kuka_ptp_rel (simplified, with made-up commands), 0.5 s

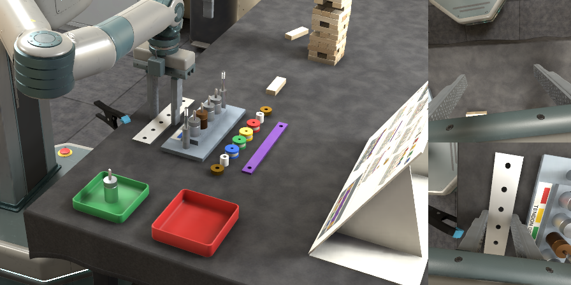R joints 84 49 -90 130 -96 89 -3, 459 -213 14, 0 0 -100, 100 -10 0, 43. L joints 96 38 -80 128 -78 98 -89, 455 147 151, 0 0 -100, 0 100 0, 128. Torso joints 539. Camera 1017 -1491 843, -27 79 -54, 94 34 2

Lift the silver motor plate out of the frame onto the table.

R: PTP_REL {A1 -0.03, A2 0.02, A3 -0.05, A4 -0.21, A5 0.08, A6 -0.10, A7 -0.22}
R: GRIP(60.2)
